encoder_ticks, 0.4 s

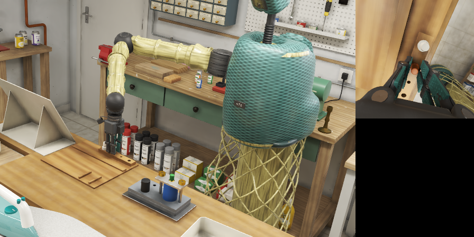R joints 98 70 64 118 -96 -73 -50, 610 -383 49, -1 0 -100, -99 -15 1, 23. Torso joints 691. Camera 1878 1053 1042, -70 -59 -39, -67 74 9
3163,2842,2774,3388,952,1223,1478,23,691

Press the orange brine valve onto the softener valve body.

3162,2844,2773,3391,946,1226,1481,0,691
